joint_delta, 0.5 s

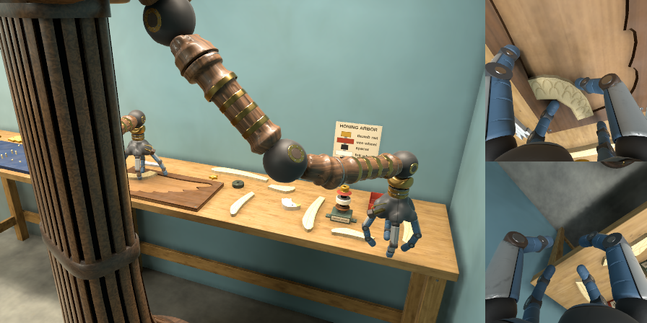R joints 77 42 -71 65 40 -83 -47, 574 -680 952, 0 0 -100, 87 50 0, 75, tips 0 -47 179, 47 0 179, 0 47 179, -48 0 179. L joints -13 -17 41 106 10 -94 23, 353 485 897, -2 1 -100, -64 -77 1, 53, tips 0 37 179, 118 0 175, 0 -35 178, -122 0 175. Torso joints 658. Base. Camera -481 -1065 1664, 65 65 -38, 71 -70 0

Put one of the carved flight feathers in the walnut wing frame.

R500500500500500500500499t500500501i500500500m500500499r500500500 L505496500533504475501503t500500500i518500490m500497501r486500491
